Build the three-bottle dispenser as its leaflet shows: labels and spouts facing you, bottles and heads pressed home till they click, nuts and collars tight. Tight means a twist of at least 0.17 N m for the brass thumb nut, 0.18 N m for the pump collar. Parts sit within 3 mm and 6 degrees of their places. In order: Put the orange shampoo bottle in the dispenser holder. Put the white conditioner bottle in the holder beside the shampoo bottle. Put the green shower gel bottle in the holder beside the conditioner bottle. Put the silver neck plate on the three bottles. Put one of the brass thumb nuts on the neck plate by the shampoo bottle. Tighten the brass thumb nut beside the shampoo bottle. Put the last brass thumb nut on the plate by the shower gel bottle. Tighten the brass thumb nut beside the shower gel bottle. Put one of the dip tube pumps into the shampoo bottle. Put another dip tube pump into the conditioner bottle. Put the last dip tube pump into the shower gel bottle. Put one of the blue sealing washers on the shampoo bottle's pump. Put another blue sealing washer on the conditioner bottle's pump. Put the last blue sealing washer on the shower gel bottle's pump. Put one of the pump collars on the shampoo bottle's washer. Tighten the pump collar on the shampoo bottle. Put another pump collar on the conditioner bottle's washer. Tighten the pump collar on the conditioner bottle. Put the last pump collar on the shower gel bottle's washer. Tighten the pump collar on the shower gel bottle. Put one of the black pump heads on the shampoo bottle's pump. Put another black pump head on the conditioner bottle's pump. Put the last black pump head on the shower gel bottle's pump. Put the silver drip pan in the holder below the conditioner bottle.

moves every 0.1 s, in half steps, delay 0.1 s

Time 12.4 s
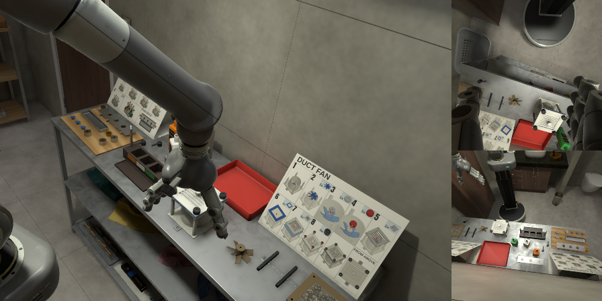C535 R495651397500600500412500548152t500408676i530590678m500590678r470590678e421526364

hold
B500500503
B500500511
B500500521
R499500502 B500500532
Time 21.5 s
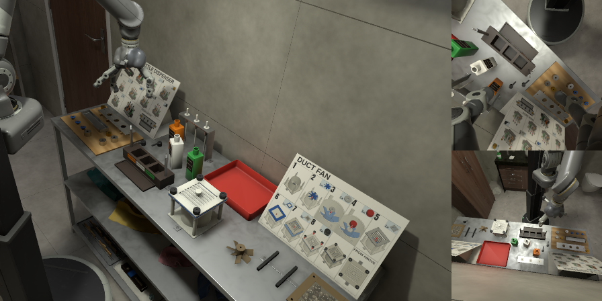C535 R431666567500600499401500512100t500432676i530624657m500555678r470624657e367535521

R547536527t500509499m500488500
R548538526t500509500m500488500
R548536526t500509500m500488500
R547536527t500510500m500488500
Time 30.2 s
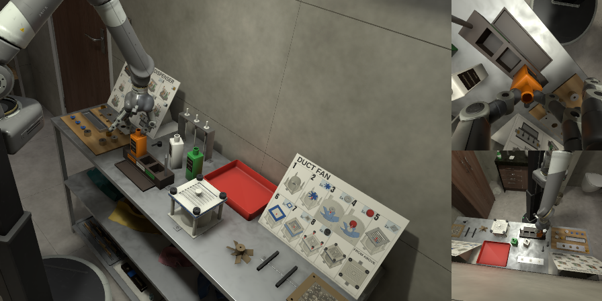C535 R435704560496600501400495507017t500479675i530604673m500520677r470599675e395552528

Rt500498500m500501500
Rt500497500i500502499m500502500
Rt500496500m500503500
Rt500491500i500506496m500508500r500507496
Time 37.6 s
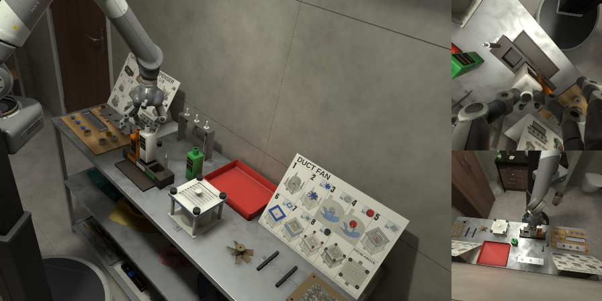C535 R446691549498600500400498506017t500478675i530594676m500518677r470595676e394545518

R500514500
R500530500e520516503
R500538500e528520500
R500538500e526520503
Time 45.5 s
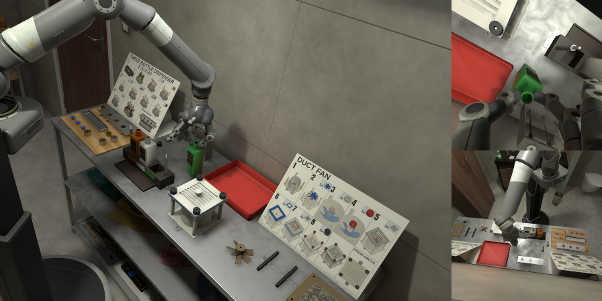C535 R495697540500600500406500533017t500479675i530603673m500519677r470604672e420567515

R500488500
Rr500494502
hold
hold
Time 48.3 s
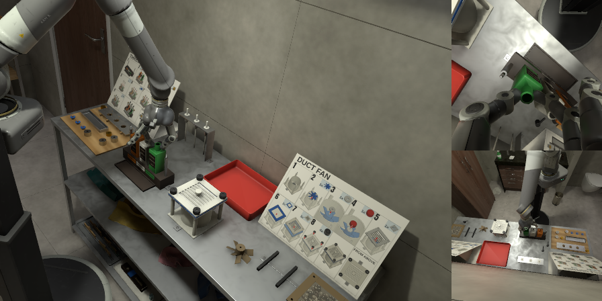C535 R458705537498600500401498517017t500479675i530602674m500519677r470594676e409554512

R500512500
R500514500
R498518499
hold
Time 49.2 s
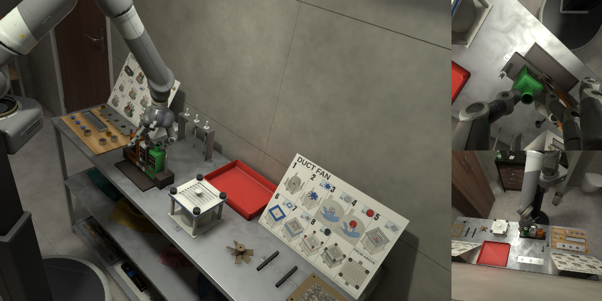C535 R458705537498600500401498517017t500479675i530602674m500520677r470594676e409554513

hold
hold
Rt500514495i500505497m500478491
Rt500505499i500502499m500492498
Rt500499500i500501500m500501500
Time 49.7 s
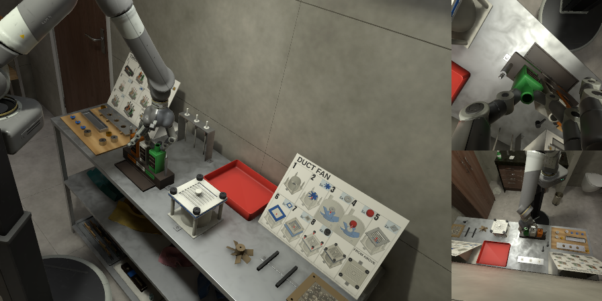C535 R458705537498600500401498517018t500479675i530603673m500520677r470594676e409554513

Rt500498500m500502500
Rt500497500m500503500
Rt500496500i500498501m500503500
Rt500491500i500511493m500508500r500513494
Ri500513491r500522488
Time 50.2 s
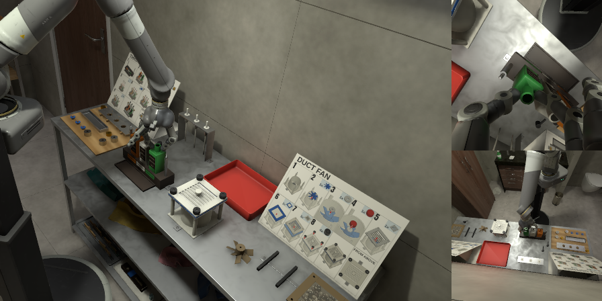C535 R458705537498600500401498517026t500475675i530602674m500524677r470595676e409554513

Rm500505501r500519489
Ri500509493r500515489
Ri500511491r500511491
hold
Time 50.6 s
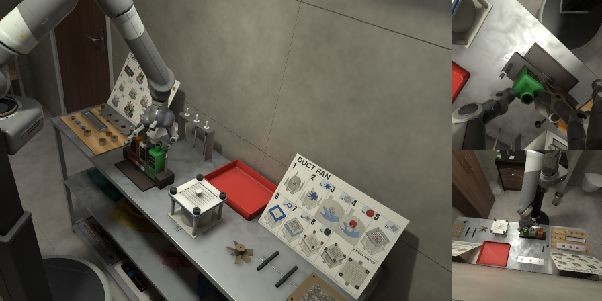C535 R458705537498600500401498517039t500468675i530616664m500530678r470617663e409554513

hold
Ri500503497r500503498
hold
Rt500499501
R498496499
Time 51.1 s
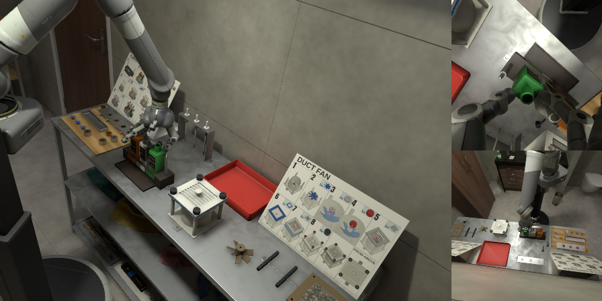C535 R458705537498600500401498517039t500468675i530624657m500530678r470625657e409554513

R498486499
R500474500
R499464502
R499460502
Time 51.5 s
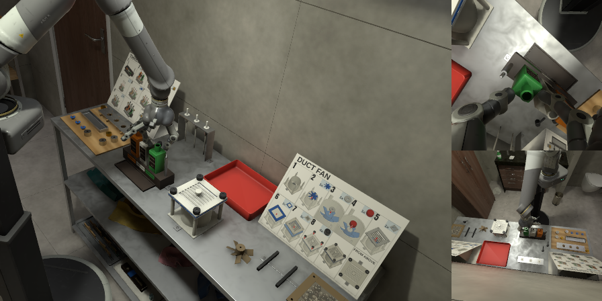C535 R458701537498600500401498517040t500467676i530625657m500530678r470625657e406551511

R500474500
hold
hold
hold
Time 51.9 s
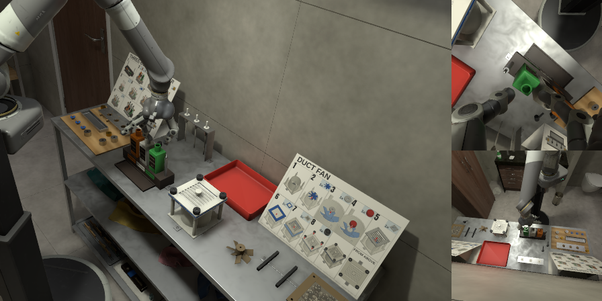C535 R458697537498600500401498517040t500467676i530625657m500530678r470625657e405549510

Rm500501500
Rt500492503i500495504m500509502r500495504
Rt500472506i500485512m500526505r500485512
Rt500453503i500474517m500547502r500474517
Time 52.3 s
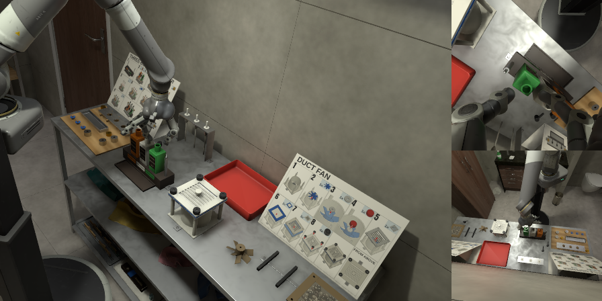C535 R458697537498600500401498517048t500464678i530622659m500535679r470622659e405549510

Rt500449497i500471517m500548498r500472517
Rt500465495i500479511m500532496r500479511
Rt500481495m500518496
Rt500489496
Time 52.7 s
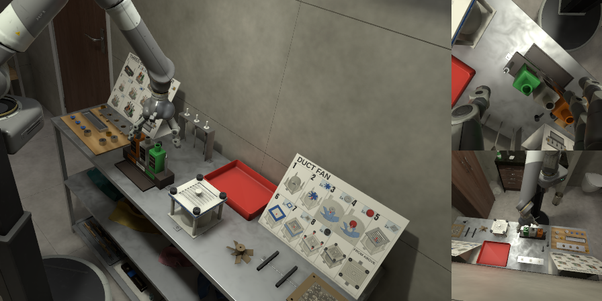C535 R458697537498600500401498517148t500414678i530593677m500585680r470593677e405549510

hold
R498498503500502500500t500501498i500495500m500497499r500495500
R490490512500512500500t500511499i500487500m500489499r500487500
R480480528500526500500t500512500i500488500m500489500
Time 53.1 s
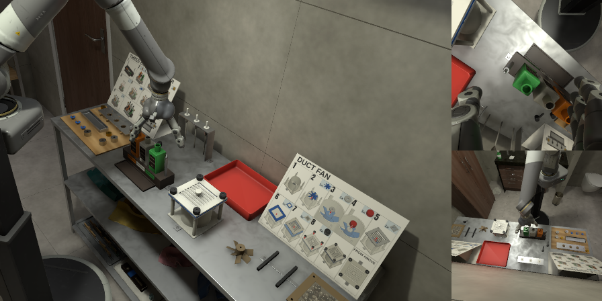C535 R458696538498600500402498519152t500410676i530588678m500587679r470588678e404549511

R464480551498538499500t500511500i500488500m500489500r500489500
R451486571498544499500t500508500i500488500m500489500r500489500
R443492580499546502500t500507500i500488500m500489500r500489500
R444494583499548502500t500506500i500488500m500489500r500489500
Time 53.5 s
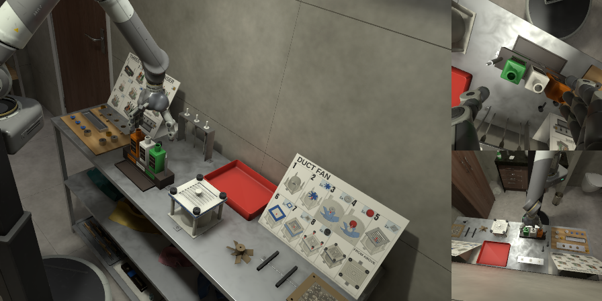C535 R449693550499600500412499547126t500423676i530571678m500572678r470572678e395547520

R443498585498548499500t500506500i500488500m500489500r500489500
R440500585498548499500t500507500i500488500m500489500r500489500
R440500585500546500500t500508500i500488500m500489500r500489500e449508554
R443500585500546500500t500509499i500488500m500488500r500488500
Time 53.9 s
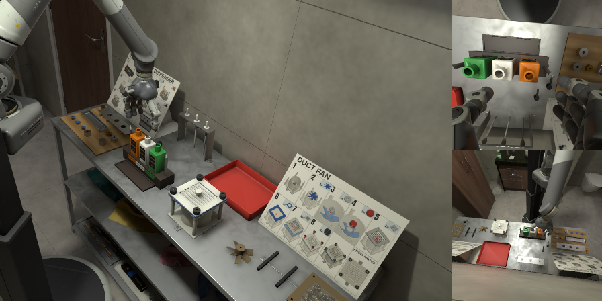C535 R436692569499600500435500576106t500430676i530557678m500559678r470559678e385548532

R441500586500546500500t500510499i500488500m500488500r500488500
R443504585500548500500t500510500i500495500m500488500r500489500
R441510583500548500500t500511500i500495500m500495500r500495500
R443516585501548498500t500511500i500497500m500496500r500496500
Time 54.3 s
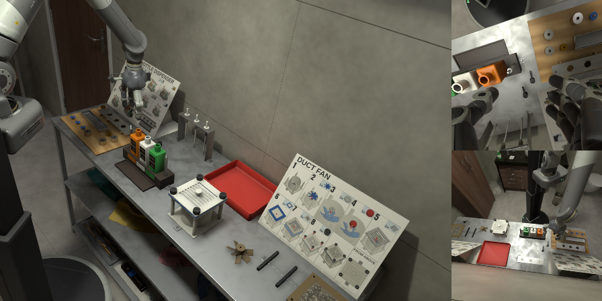C535 R423693588499600500467500594082t500440676i530546678m500545678r470546678e374552543

R443524580500550500500t500511500
R445532579500550500500t500500499i500499500r500499500
R448542578501550498500t500504500i500496500m500496500r500496500
R448550574501550498500t500503500i500499500m500499500r500499500
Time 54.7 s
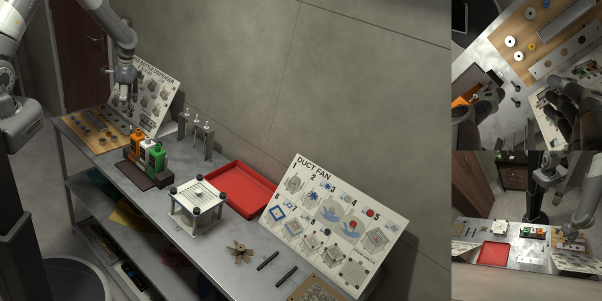C535 R409700608499600499510501600071t500448676i530543678m500543678r470543678e364562555

R452558569501550498500t500505500
R456562565501550498500t500505500
R457568560501548498500t500505499i500498499m500498499r500497499
R460572560503546500500t500511499i500494499m500494499r500494499e462580544
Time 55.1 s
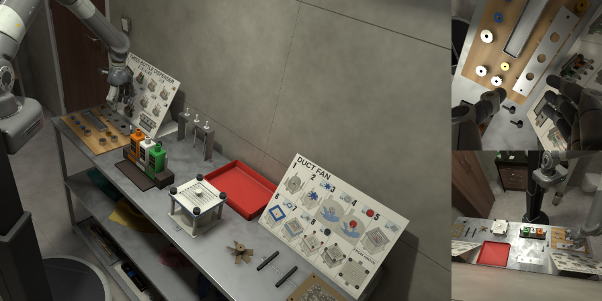C535 R399714622500600499546501589065t500454676i530542678m500542678r470542678e355577566

R463570555503544500500t500501500i500501500m500501500r500501500
R467564548503538500500
R476548537503530500500
R483532525503522500500
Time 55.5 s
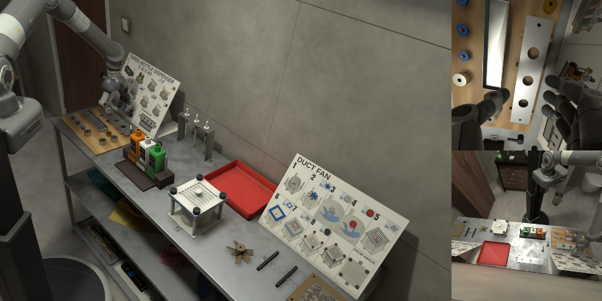C535 R392727632500600499568501573062t500457676i530542678m500542678r470542678e348593573

R493516512
hold
hold
R501500498500500500500
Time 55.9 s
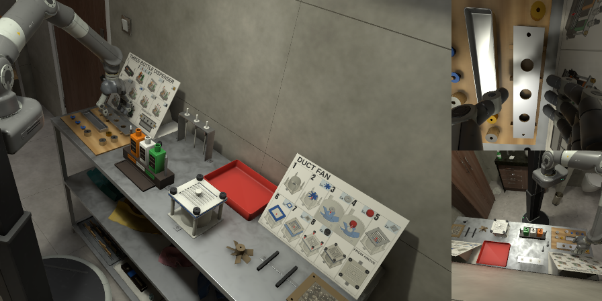C535 R391730635500600500573500568064t500455676i530542678m500542678r470543678e347596574

R500500500
hold
hold
hold
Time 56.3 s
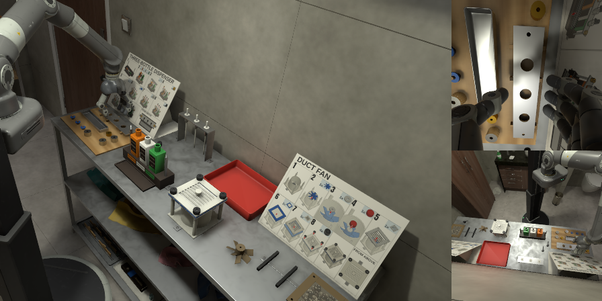C535 R391730635500600500573500568064t500455676i530542678m500542678r470543678e347596574

hold
R503500500
hold
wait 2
R498512499
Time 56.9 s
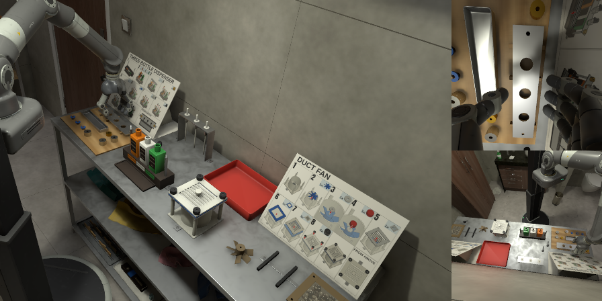C535 R391730635500600500573500568064t500455676i530542678m500542678r470543678e348596574

R498524499
R501532498
R501534498
R501526498
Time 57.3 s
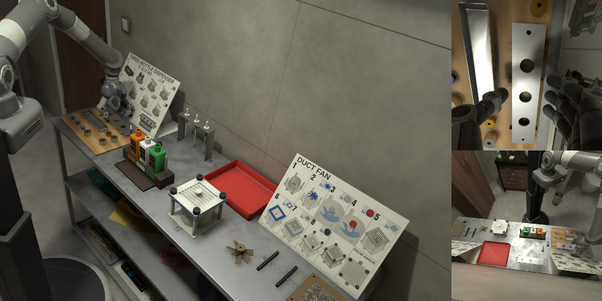C535 R391735634500600500573500568064t500455676i530542678m500542678r470543678e349600575

R500518500
R498510499
hold
hold
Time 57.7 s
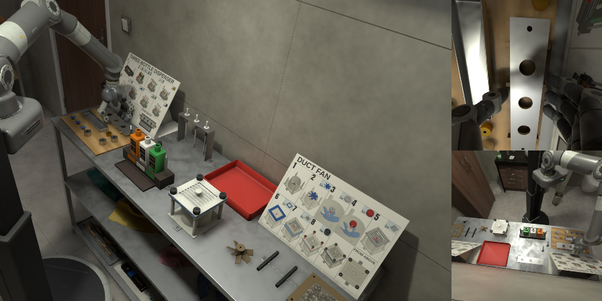C535 R391739634500600500573500568064t500455676i530542678m500542678r470543678e349602575

Rt500504500i500496500m500496500r500496500
Rt500505500i500495500m500495500r500495500
Ri500495500m500495500r500495500
Rt500505500i500495500m500495500r500495500
Rt500501500i500495500m500495500r500495500
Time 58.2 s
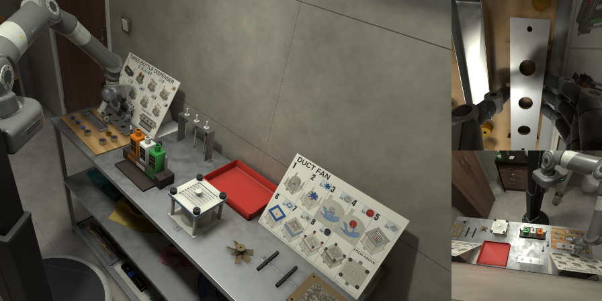C535 R391739634500600500573500568056t500459676i530538678m500538678r470538678e349602575

Rt500505499i500498499m500498499r500498499
Rt500513497i500494499m500494499r500495499
Rt500522495i500491498m500491498r500491498
R500498500t500521495i500490498m500490498
R500490500t500521495i500488498m500488498r500488498
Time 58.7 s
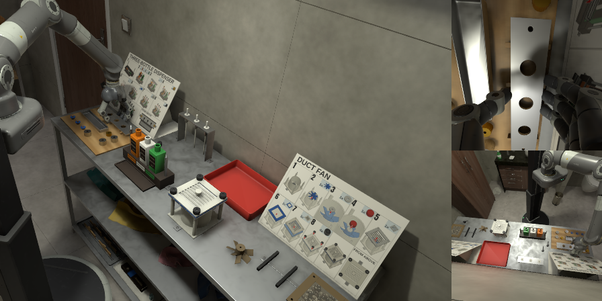C535 R391739634500600500573500568051t500462675i530536678m500536678r470536678e349602575

R500480500t500520495
R500468500t500519495
R501462498t500518496i500489498m500489498r500489498
R500462500t500517496i500490498m500490498r500490498
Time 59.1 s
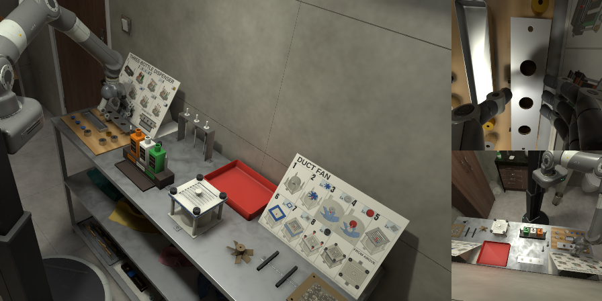C535 R391731634500600500573500568050t500462676i530536678m500536678r470536678e348597574

R500470500
R500482500t500516496i500491498r500491498
Rm500491498
R500500500
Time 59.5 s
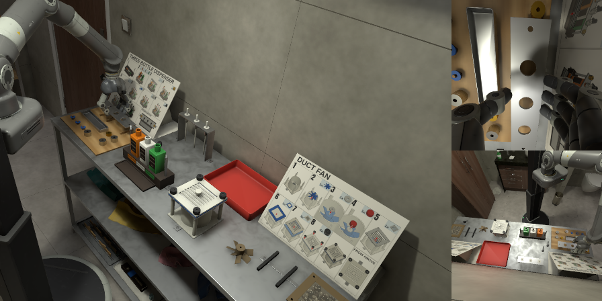C535 R391728634500600500573500568051t500462676i530536678m500536678r470536678e348594574

hold
R501496498
R510486485
R519472469
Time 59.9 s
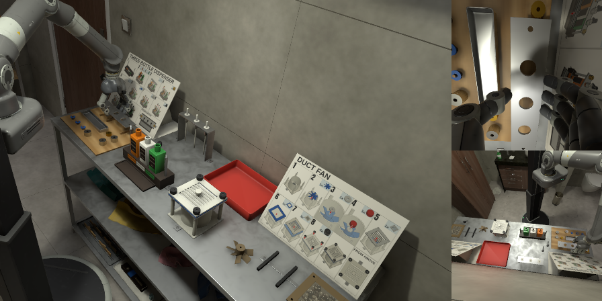C535 R392727633500600500573500568051t500462676i530536678m500536678r470536678e348593573

R529458454
R536448442
R542440434
R545436431498498499500e512436469
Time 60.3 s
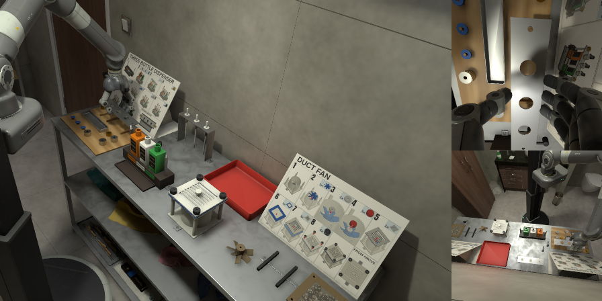C535 R399717621500600501573499568051t500462676i530536678m500536678r470536678e352579568

R543436430
R542438431
R545438431
R547440428
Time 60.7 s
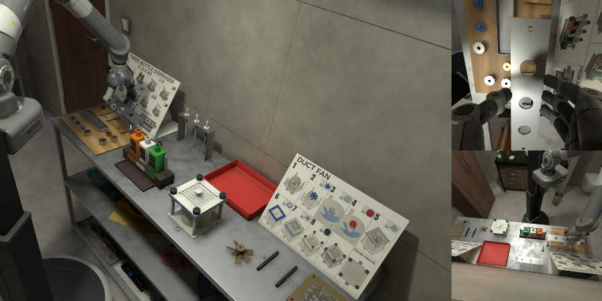C535 R410701604501600501573499569051t500462676i530536678m500536678r470536678e355565559

R549446426497498500500
R550456422
R552476419
R555494416
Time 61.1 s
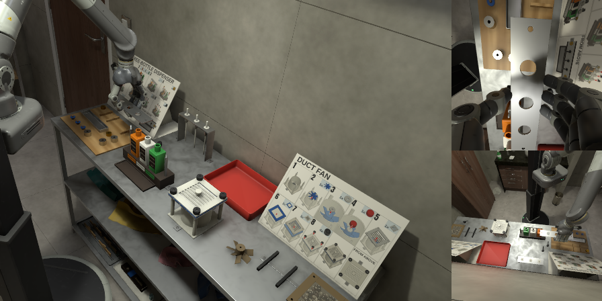C535 R420694589501600500572499569051t500462676i530536678m500536678r470536678e361555550

R556508414
R556514414
R555518416497500500500e545500485
R552518416e548502485
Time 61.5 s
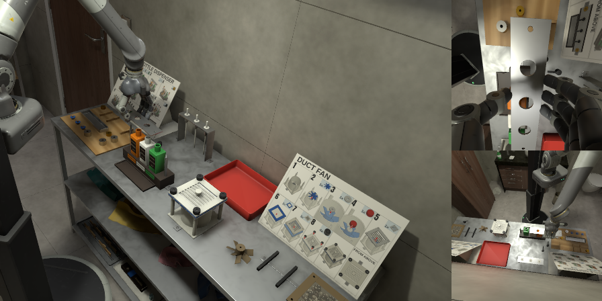C535 R432697570500600500572500569051t500462676i530536678m500536678r470536678e372553545

R551516420e549502480
R546514427500498500500e545502479
R535510443
R524506463
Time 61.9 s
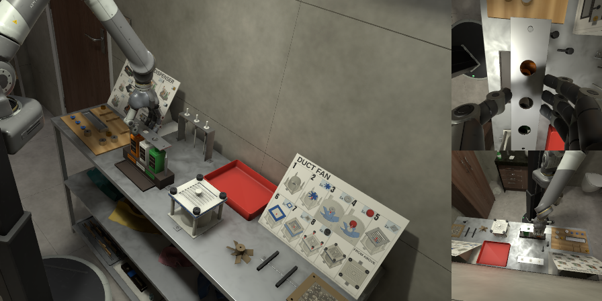C535 R442700554500600500571500570051t500462676i530536678m500536678r470536678e382554541

R512504482
hold
hold
hold
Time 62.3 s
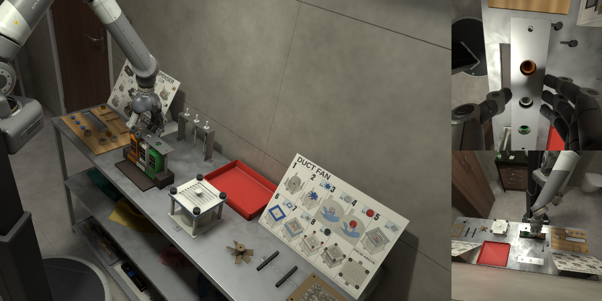C535 R444701552500600499571500570051t500462676i530536678m500536678r470536678e384554540

hold
hold
R500502500501500498500
R500504500
R500506500501500498500
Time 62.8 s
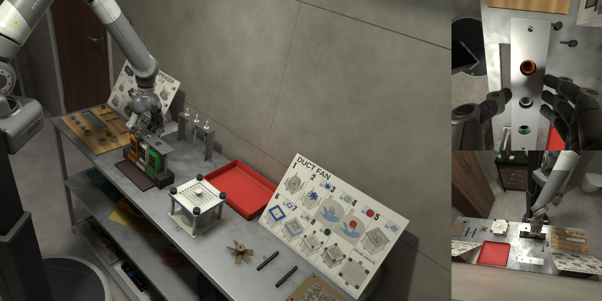C535 R444701552501600500571500570051t500462676i530536678m500536678r470536678e384554540

R500510500
R498512499
R498510499
R500510500
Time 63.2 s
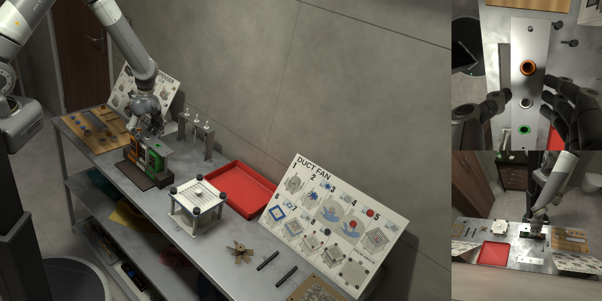C535 R444704552501600500571499570051t500462676i530536678m500536678r470536678e385555540

R500510500
R500510500
R500510500
R500510500
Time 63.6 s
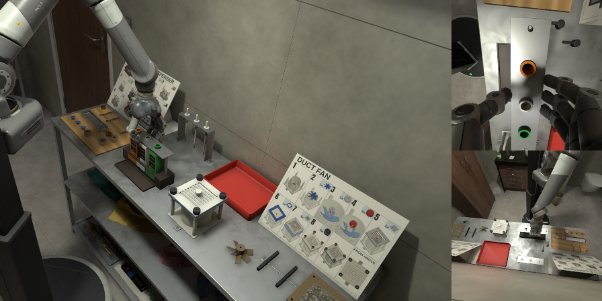C535 R444706552501600500571499570051t500462676i530536678m500536678r470536678e386557541

R500510500
R500508500
R500506500
hold
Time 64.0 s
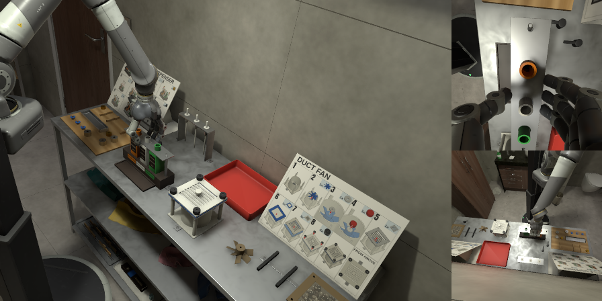C535 R444708552501600500571499570051t500462676i530536678m500536678r470536678e388558542

hold
R500502500t500512498i500493499m500493499r500493499
Rt500504500i500498500m500498500r500498500
R500500500t500499500i500501500m500501500r500501500
Rt500498500i500502500m500502500r500502500
Rt500497500i500503500m500503500r500503500
Rt500496500i500504500m500504500r500504500
Rt500492500i500507500m500508500r500508500
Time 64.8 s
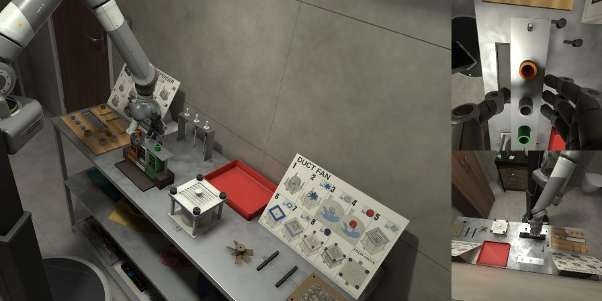C535 R444708552501600500571499570056t500459676i530538678m500538678r470538678e388558542

Rt500494500
Ri500505500
hold
hold
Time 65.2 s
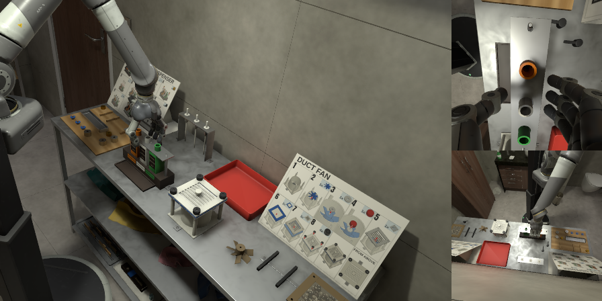C535 R444708552501600500571499570069t500453676i530545678m500546678r470546678e388558542

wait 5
R500498500
R500490500
R500482500
R498472499
R498466499
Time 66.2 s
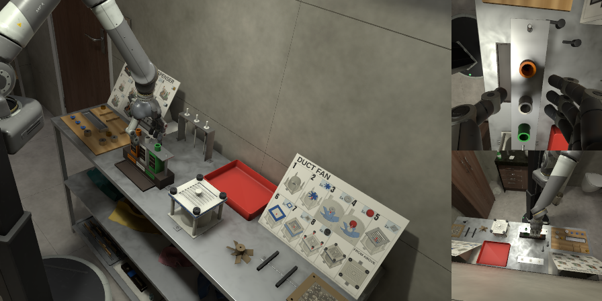C535 R444706552501600500571499570069t500453676i530545678m500546678r470546678e386556540

R500466500
R500470500
R500482500
hold
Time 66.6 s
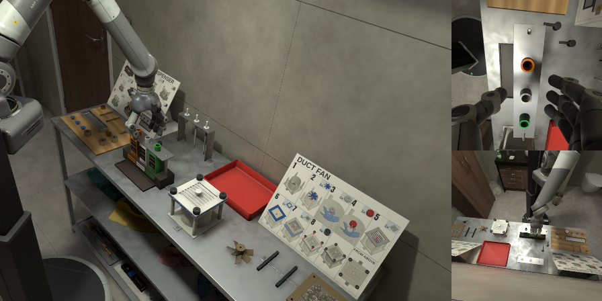C535 R444699552501600500571499570069t500453676i530545678m500546678r470546678e382552538

hold
Rt500499500
Rt500493502i500511501m500507501r500511501
Rt500478504i500534501m500521503r500534500
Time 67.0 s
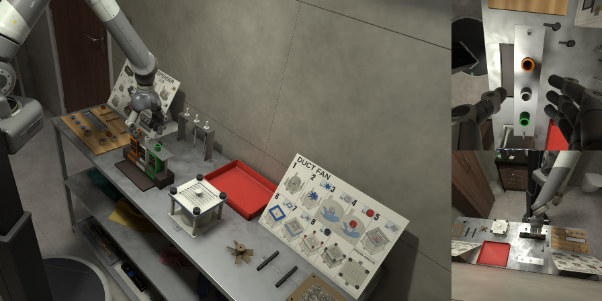C535 R444698552501600500571499570072t500452676i530547678m500547679r470548679e383552538

Rt500464502i500564488m500530502r500564488
Rt500462498i500558485m500537498r500558485
Rt500475497i500539483r500540483
Ri500521486m500515497r500521486
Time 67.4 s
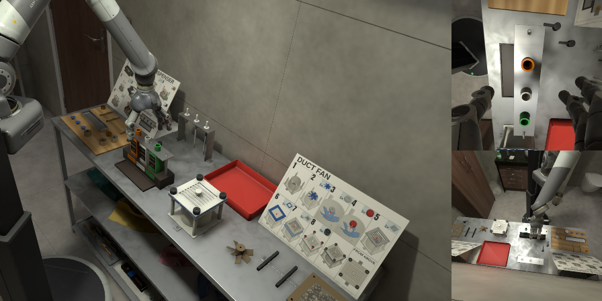C535 R444698552501600500571499570148t500414678i530612667m500586679r470613666e383552538

Rt500492498i500512490r500512490
Rt500496499
R499500502t500502499i500504497m500496500
R494504508500498500500t500512500m500488500
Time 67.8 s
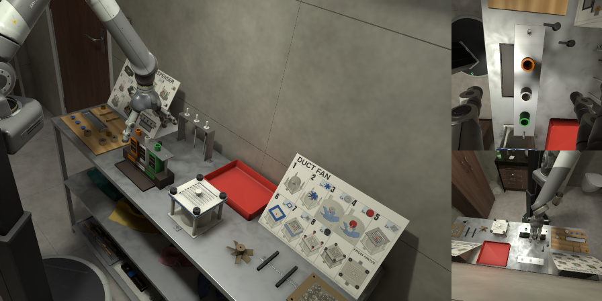C535 R444698552501600500571499570152t500408676i530624657m500590678r470624657e382552538

R486508514500496500500m500488500
R477514522500494500500t500510499m500489500
R469518529500494500500t500508499m500489500
R464522535500492500500t500507499m500489499
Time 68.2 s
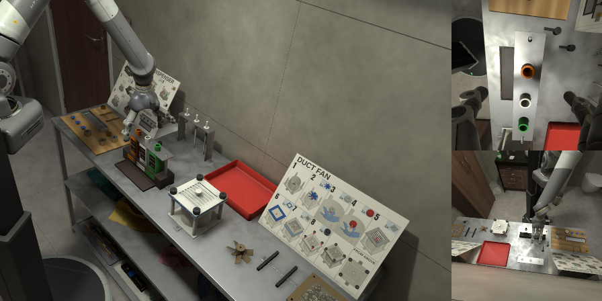C535 R440701555501600500569499573132t500421676i530625657m500576678r470625657e381553541

R462524538500490500500t500506500m500489500
R459526542500488500500t500507500m500489500
R458526543500488500500t500507500m500488500
R456526542500490500500t500508500m500488500
